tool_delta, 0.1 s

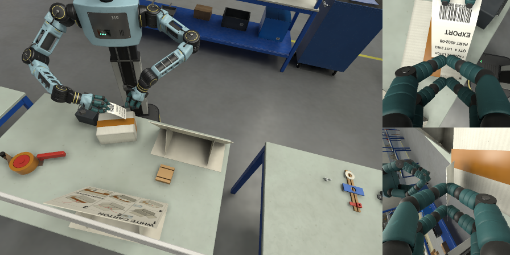R -394 838 707, 84 53 14, -52 85 -9, 0, tips 18 -4 130, 19 6 130, -19 6 129, -19 -4 129. L -277 843 725, -54 82 -17, -30 0 95, 0, tips 19 7 130, 19 -7 130, -19 -6 131, -19 7 131. Base. Camera 1835, 6 81 58, 100 -8 0

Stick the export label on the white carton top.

R500523510497500500500t500522486i500465472m500470479r500529479 L507502523501500500500t500498499i500504499m500504499r500496499 B500500500
